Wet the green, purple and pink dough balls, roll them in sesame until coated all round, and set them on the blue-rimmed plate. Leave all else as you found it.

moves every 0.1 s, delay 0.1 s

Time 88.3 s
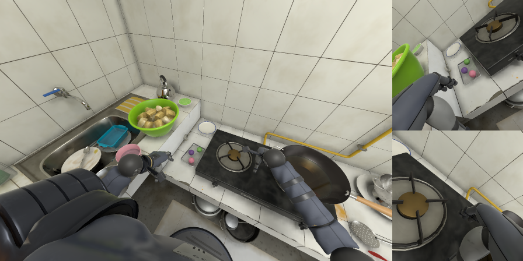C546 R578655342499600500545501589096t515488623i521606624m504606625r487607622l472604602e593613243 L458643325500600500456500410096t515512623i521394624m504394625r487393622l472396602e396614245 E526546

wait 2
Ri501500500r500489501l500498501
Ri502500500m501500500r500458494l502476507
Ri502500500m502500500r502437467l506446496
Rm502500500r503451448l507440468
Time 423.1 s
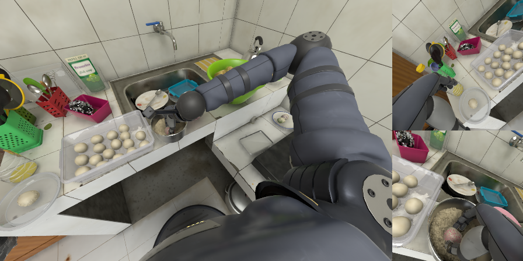C552 R476602333482598493463499593030t521526625i521567626m504575626r490537559l479538554e569534337 L393553257500600500541500409096t515512623i521394624m504394625r487393622l472396602e370560186 E476552

R507501504505500485500
R506503503506500485500
R504504502506500485500
R503505502506500486500
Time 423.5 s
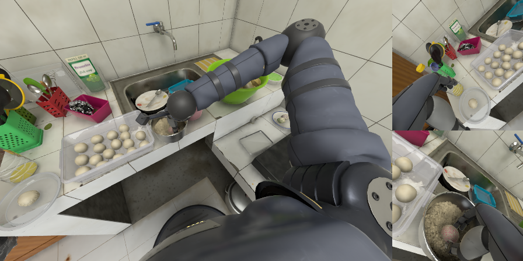C552 R480603335504600502463500593030t521526625i521567626m504575626r490537559l479538554e560529337 L393553257500600500541500409096t515512623i521394624m504394625r487393622l472396602e370560186 E476552

R502506504506500487500
R502506504505500488500e478494499
R501504504504500490500e480495498
R498499504e489495498
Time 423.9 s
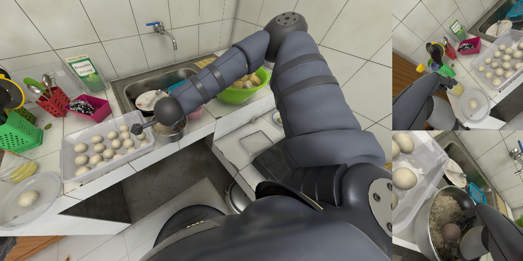C552 R482604336523597510463500593030t521526625i521567626m504575626r490537559l479538554e549526337 L393553257500600500541500409096t515512623i521394624m504394625r487393622l472396602e370560186 E476552

R494494505500500500500
R493493503498500504500
R492493501498500506500
R491495499498500506500
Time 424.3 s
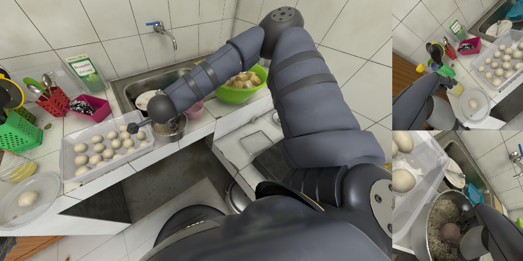C552 R480603338526596510462500593030t521526625i521566626m504575626r490537559l479538554e547525336 L393553257500600500541500409096t515512623i521394624m504394625r487393622l472396602e370559186 E476552

R489497497498500505500
R490500497498500505500
R492501497498500506500
R493501496497500507500
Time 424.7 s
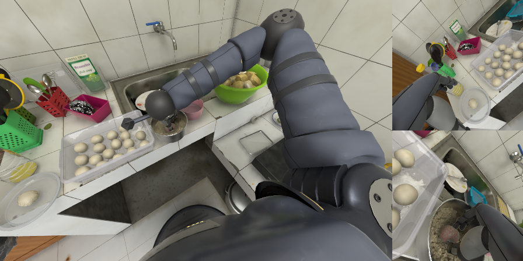C552 R475601337518598507462500593030t521526625i521566626m504575626r490537559l479538554e547526337 L393553257500600500541500409096t515512623i521394624m504394625r487393622l472396602e370559186 E476552

R493503496497500507500
R495504496498500506500
R496504495498500506500
R496504496497500506500
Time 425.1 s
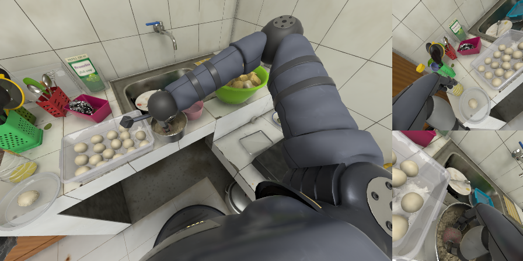C552 R472603335508600503463500593030t521526625i521566626m504575626r490537559l479538554e549528338 L393553257500600500541500409096t515512623i521394624m504394625r487393622l472396602e370559186 E476552

R496504497497500507500
R497503498497500508500e509505501
R498502497497500507500
R499501498498500504500
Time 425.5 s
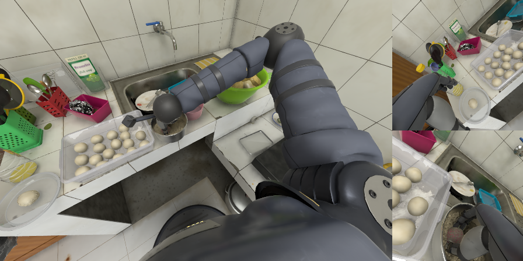C552 R470604333497600499463500593030t521526625i521566626m504575626r490537559l479538554e553531338 L393553257500600500541500409096t515512623i521394624m504394625r487393622l472396602e370559186 E476552

hold
hold
hold
hold
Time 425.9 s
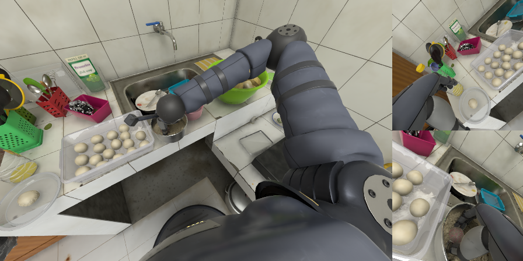C552 R469604333494600497463500593030t521526625i521567626m504575626r490537559l479538554e554532339 L393553257500600500541500409096t515512623i521394624m504394625r487393622l472396602e370560186 E476552

hold
hold
hold
hold
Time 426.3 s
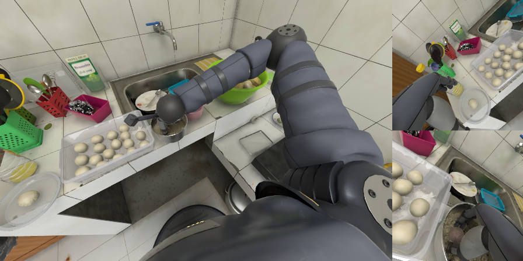C552 R469604333494600497463500593030t521526625i521567626m504575626r490537559l479538554e554532339 L393553257500600500541500409096t515512623i521394624m504394625r487393622l472396602e370560186 E476552

hold
hold
hold
hold
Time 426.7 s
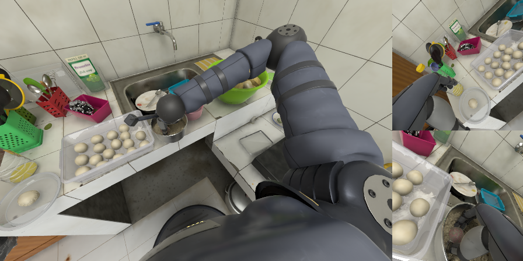C552 R469604333494600497463500593030t521526625i521567626m504575626r490537559l479538554e554532339 L393553257500600500541500409096t515512623i521394624m504394625r487393622l472396602e370560186 E476552

hold
hold
hold
hold
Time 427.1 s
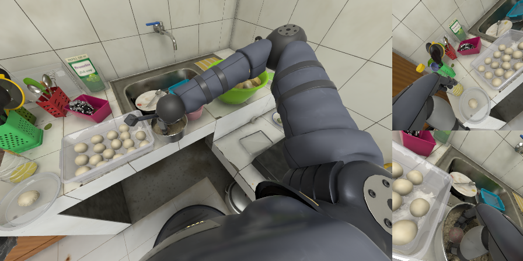C552 R469604333494600497463500593030t521526625i521567626m504575626r490537559l479538554e554532339 L393553257500600500541500409096t515512623i521394624m504394625r487393622l472396602e370560186 E476552

hold
hold
Rm500498500
Rm500490500
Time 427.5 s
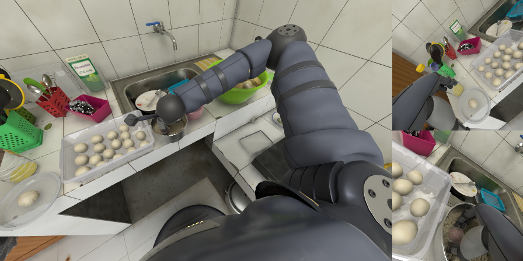C552 R469604333494600497463500593030t521526625i521567626m504575626r490537559l479538554e554532339 L393553257500600500541500409096t515512623i521394624m504394625r487393622l472396602e370560186 E476552

hold
Rm500492500
hold
hold
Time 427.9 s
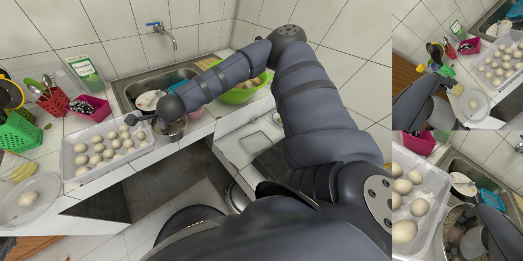C552 R469604333494600497463500593025t521526625i521566626m504566626r490537559l479538554e554532339 L393553257500600500541500409096t515512623i521394624m504394625r487393622l472396602e370560186 E476552

hold
Rm500499499
hold
hold
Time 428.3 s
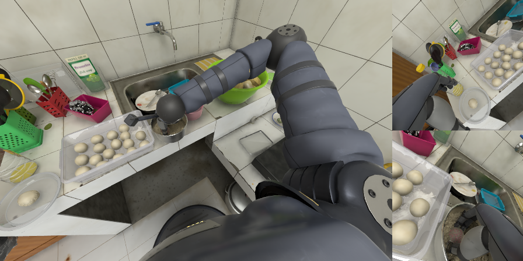C552 R469604333494600497463500593025t521526625i521566626m504565626r490537559l479538554e554532339 L393553257500600500541500409096t515512623i521394624m504394625r487393622l472396602e370560186 E476552

hold
hold
hold
hold
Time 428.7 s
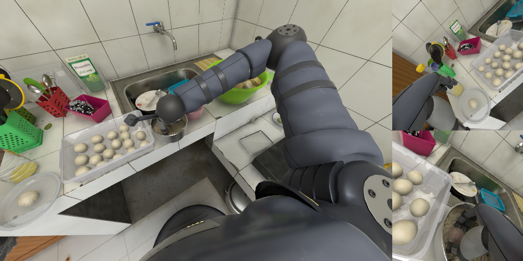C552 R469604333494600497463500593025t521526625i521566626m504565626r490537559l479538554e554532339 L393553257500600500541500409096t515512623i521394624m504394625r487393622l472396602e370560186 E476552

hold
hold
hold
hold
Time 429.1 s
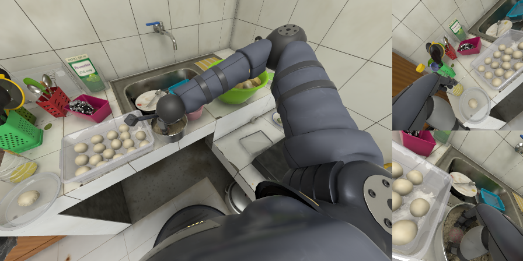C552 R469604333494600497463500593025t521526625i521566626m504565626r490537559l479538554e554532339 L393553257500600500541500409096t515512623i521394624m504394625r487393622l472396602e370560186 E476552

R502490501
R504480501501500498500
R508471501502500495500
R511467500503500493500
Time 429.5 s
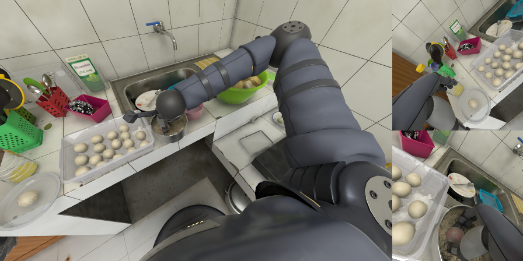C552 R470600333495600498463500593025t521526625i521566626m504565625r490537559l479538554e555530338 L394553257500600500541500409096t515512623i521394624m504394625r487393622l472396602e370560186 E476552

R509469500503500494500e505477492
R506476501e504483493
R502486501e503491496
R501495500500500499500
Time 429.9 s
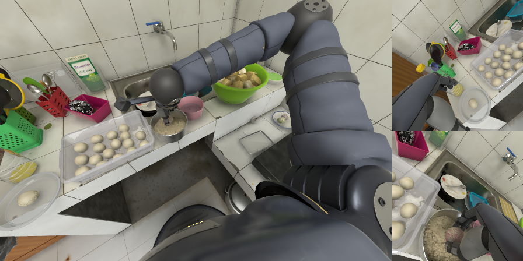C552 R474587333502600502462500593025t521526625i521566626m504565625r490537559l479538554e558521335 L393553257500600500541500409096t515512623i521394624m504394625r487393622l472396602e370559186 E476552

R500500500
hold
hold
hold
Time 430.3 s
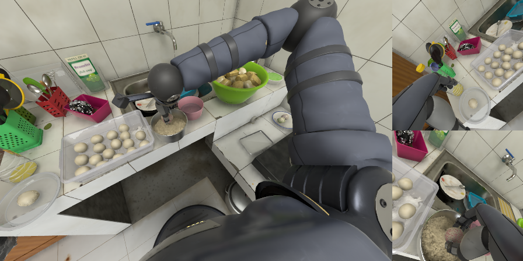C552 R474586334503600501462500593025t521526625i521566626m504565625r490537559l479538554e558520334 L393553257500600500541500409096t515512623i521394624m504394625r487393622l472396602e370559186 E476552

hold
hold
hold
hold
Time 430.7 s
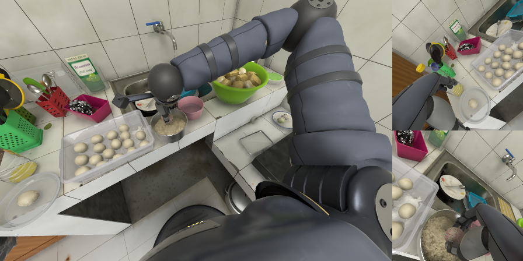C552 R474586334503600501462500593025t521526625i521566626m504565625r490537559l479538554e557520334 L393553257500600500541500409096t515512623i521394624m504394625r487393622l472396602e370559186 E476552

hold
hold
hold
hold
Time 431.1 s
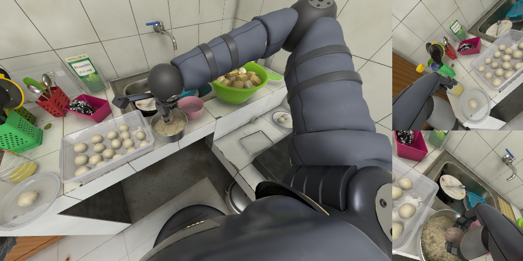C552 R474586334503600501462500593025t521526625i521566626m504565625r490537559l479538554e557520334 L393553257500600500541500409096t515512623i521394624m504394625r487393622l472396602e370559186 E476552

hold
hold
hold
hold
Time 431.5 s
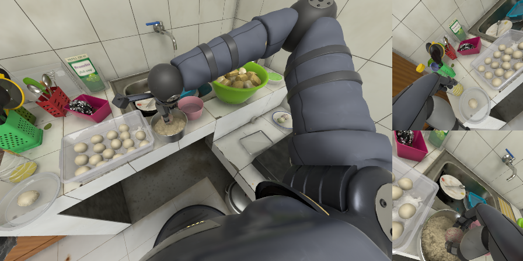C552 R474586334503600501462500593025t521526625i521566626m504565625r490537559l479538554e557520334 L393553257500600500541500409096t515512623i521394624m504394625r487393622l472396602e370559186 E476552

hold
hold
hold
hold
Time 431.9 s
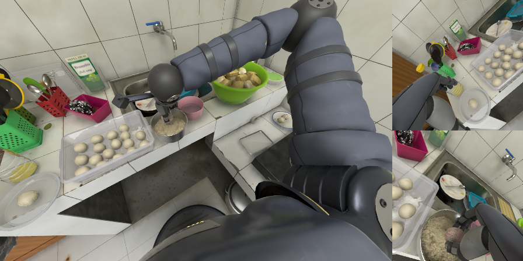C552 R474586334503600501462500593025t521526625i521566626m504565625r490537559l479538554e557520334 L393553257500600500541500409096t515512623i521394624m504394625r487393622l472396602e370559186 E476552

hold
hold
hold
hold
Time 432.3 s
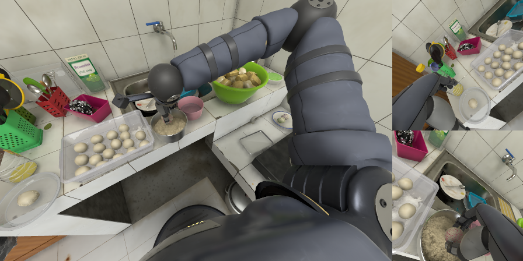C552 R474586334503600501462500593025t521526625i521566626m504565625r490537559l479538554e557520334 L393553257500600500541500409096t515512623i521394624m504394625r487393622l472396602e370559186 E476552

hold
hold
hold
hold
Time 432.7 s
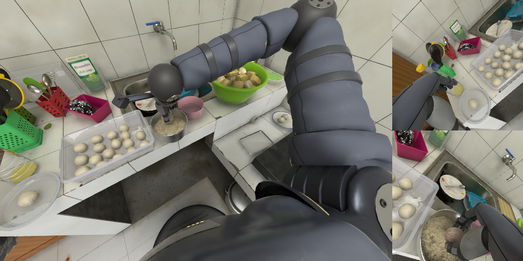C552 R474586334503600501462500593025t521526625i521566626m504565625r490537559l479538554e557520334 L393553257500600500541500409096t515512623i521394624m504394625r487393622l472396602e370559186 E476552

hold
hold
hold
hold
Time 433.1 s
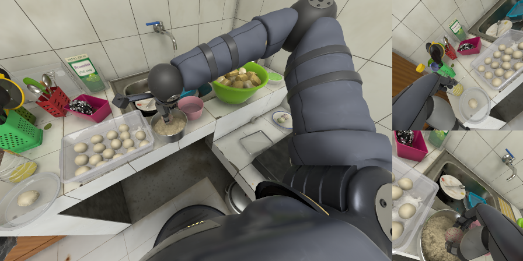C552 R474586334503600501462500593025t521526625i521566626m504565625r490537559l479538554e557520334 L393553257500600500541500409096t515512623i521394624m504394625r487393622l472396602e370559186 E476552

hold
hold
hold
hold
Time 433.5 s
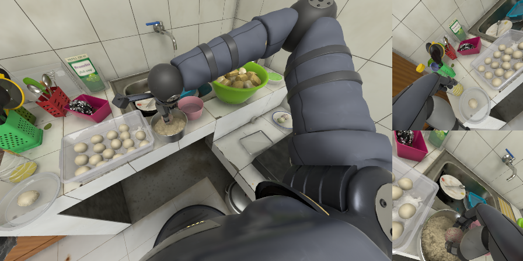C552 R474586334503600501462500593025t521526625i521566626m504565625r490537559l479538554e557520334 L393553257500600500541500409096t515512623i521394624m504394625r487393622l472396602e370559186 E476552

hold
hold
hold
hold
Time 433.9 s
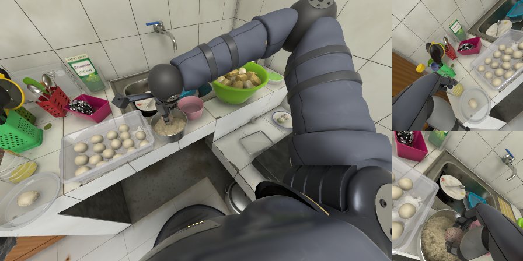C552 R474586334503600501462500593025t521526625i521566626m504565625r490537559l479538554e557520334 L393553257500600500541500409096t515512623i521394624m504394625r487393622l472396602e370559186 E476552

hold
hold
hold
hold
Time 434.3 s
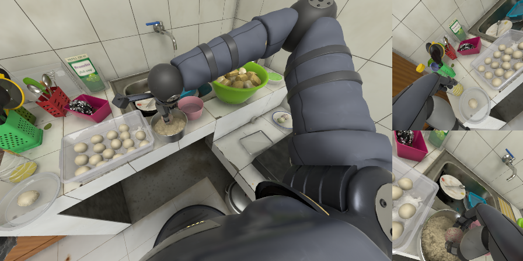C552 R474586334503600501462500593025t521526625i521566626m504565625r490537559l479538554e557520334 L393553257500600500541500409096t515512623i521394624m504394625r487393622l472396602e370559186 E476552

hold
hold
hold
hold
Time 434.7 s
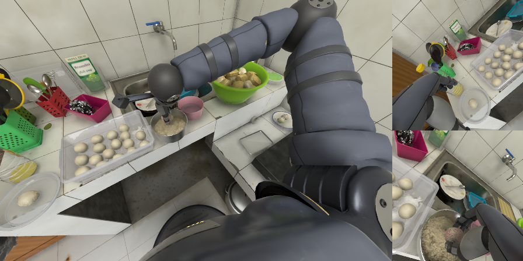C552 R474586334503600501462500593025t521526625i521566626m504565625r490537559l479538554e557520334 L393553257500600500541500409096t515512623i521394624m504394625r487393622l472396602e370559186 E476552

hold
hold
hold
hold
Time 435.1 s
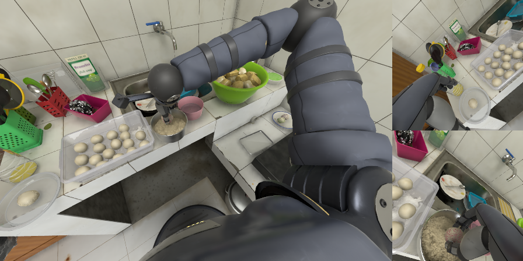C552 R474586334503600501462500593025t521526625i521566626m504565625r490537559l479538554e557520334 L393553257500600500541500409096t515512623i521394624m504394625r487393622l472396602e370559186 E476552

hold
hold
hold
hold
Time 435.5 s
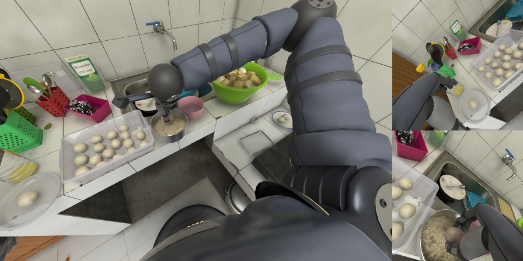C552 R474586334503600501462500593025t521526625i521566626m504565625r490537559l479538554e557520334 L393553257500600500541500409096t515512623i521394624m504394625r487393622l472396602e370559186 E476552

hold
hold
hold
hold
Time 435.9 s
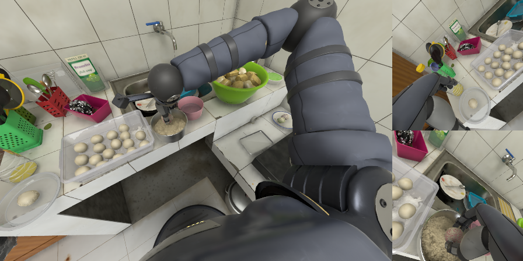C552 R474586334503600501462500593025t521526625i521566626m504565625r490537559l479538554e557520334 L393553257500600500541500409096t515512623i521394624m504394625r487393622l472396602e370559186 E476552

hold
hold
hold
hold
